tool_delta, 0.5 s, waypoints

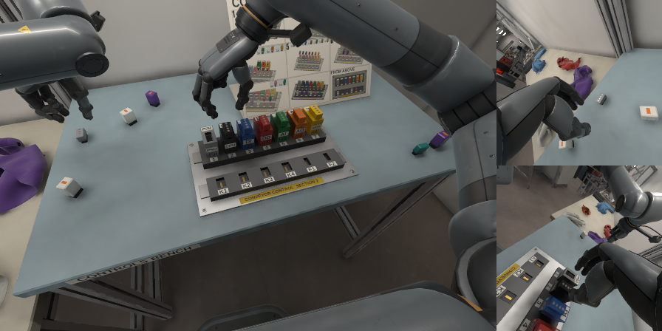R -45 283 374, 0 100 1, -96 0 -29, 38, tips 16 19 123, 26 74 124, 6 74 124, -13 40 66. L -376 310 387, 0 100 -1, 100 0 -4, 39, tips 17 -19 124, 26 -74 125, 6 -74 125, -13 -40 66. Base. Camera 1316, 0 79 62, 100 0 0

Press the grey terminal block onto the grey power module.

R500500500500500500499t500500500i500501500m500500500r500500500 L543432556500500451501t500500500i500500500r500500500 B500500500
